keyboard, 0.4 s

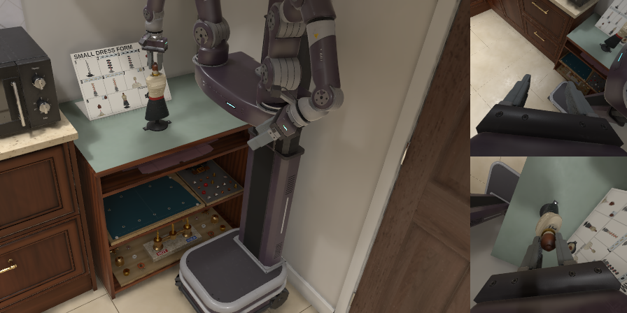R -273 793 1731, 1 100 -1, -98 1 20, 29. L 110 650 1015, -68 70 22, 32 1 95, 69. Base. Camera 1884, 4 58 81, 100 -7 0

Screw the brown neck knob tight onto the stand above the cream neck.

R> e25 x29
